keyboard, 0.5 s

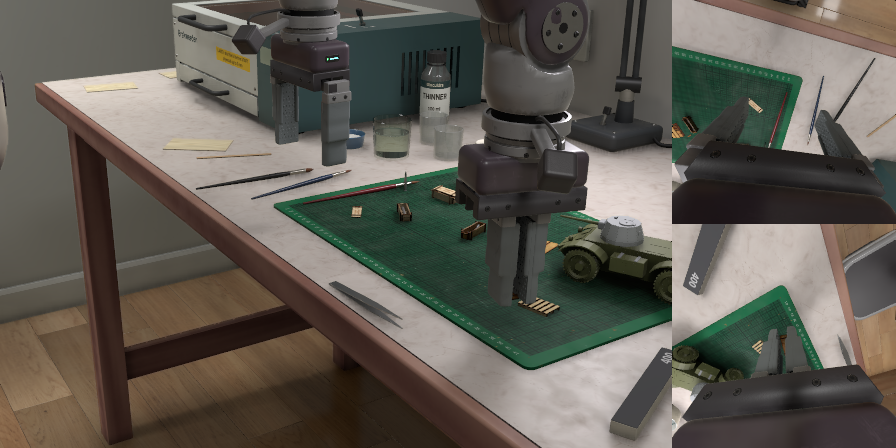R 152 327 686, 0 100 0, -97 0 -25, 12. L -30 294 1004, 0 100 0, -55 0 83, 94. Camera 374, 0 37 93, 100 0 0

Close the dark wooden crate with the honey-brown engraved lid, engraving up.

R> a4 r1 w110 i1 e25 x2
